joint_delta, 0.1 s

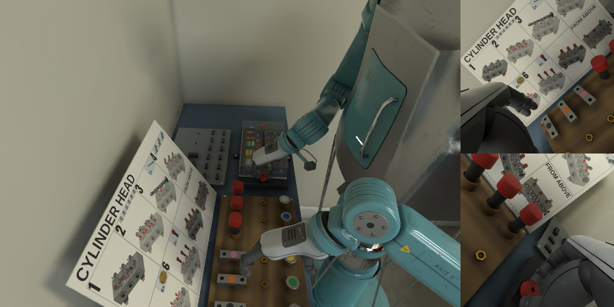R joints 11 17 -61 113 -22 -90 57, 323 -77 41, 0 -17 -99, 100 0 0, 9, tips 15 30 124, 16 64 125, 7 45 63. L joints -20 28 1 144 16 -83 22, 306 274 147, -3 0 -100, -100 0 3, 96, tips 15 12 123, 21 -106 124, 4 -106 125. Torso joints 416. Base. Camera 374 547 647, 6 -76 -64, -100 -8 0

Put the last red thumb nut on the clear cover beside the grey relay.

R513485507479518477480499t500499500i500501500m500500500 L501500500499500500500500
